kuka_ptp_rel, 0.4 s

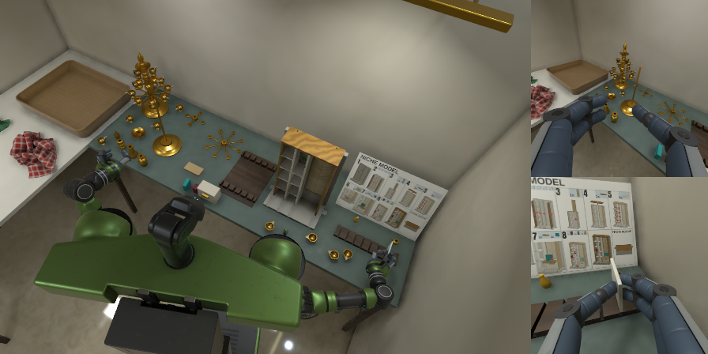R joints 76 13 77 73 -84 7, 406 -731 905, 79 -54 -28, -53 -84 11, 0, tips 0 -10 144, 12 6 146, -12 6 146. L joints 49 11 141 70 -97 76, 501 434 1222, 91 25 -34, 26 -96 -1, 34, tips 0 26 145, 12 -25 147, -12 -25 146. Torso joints 633. Base. Camera -217 -183 2276, 56 2 -83, 14 -99 6

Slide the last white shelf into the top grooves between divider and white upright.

R: PTP_REL {A1 -10.23, A2 -11.57, A3 22.55, A4 -14.82, A5 6.11, A6 5.71}
L: PTP_REL {A1 0.05, A2 -0.02, A3 0.05, A4 0.05, A5 -0.02, A6 0.01}
L: GRIP(33.6)
